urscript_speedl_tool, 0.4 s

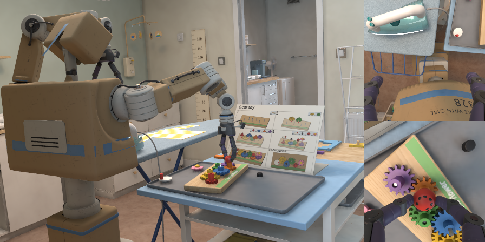R 166 405 1565, 0 100 0, 39 0 -92, 30, tips 0 -24 146, 0 23 146. L -308 76 1565, 0 100 0, 86 0 -51, 126, tips 0 75 146, 0 -74 147. Base. Camera 489, -1 15 99, 100 7 0

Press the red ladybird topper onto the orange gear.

speedl(in_tool([0.000, 0.000, 0.016, 0.00, 0.00, 0.00]), a=5) # right
rq_move(224) # right
set_thumb([0.000, 0.000, 0.000]) # right
set_index([0.000, 0.000, 0.000]) # right
speedl(in_tool([0.000, 0.000, 0.000, 0.00, 0.00, 0.00]), a=5) # left
rq_move(0) # left
set_thumb([0.000, 0.000, 0.000]) # left
set_index([0.000, 0.000, 0.000]) # left
set_base([0.000, 0.000, 0.000])
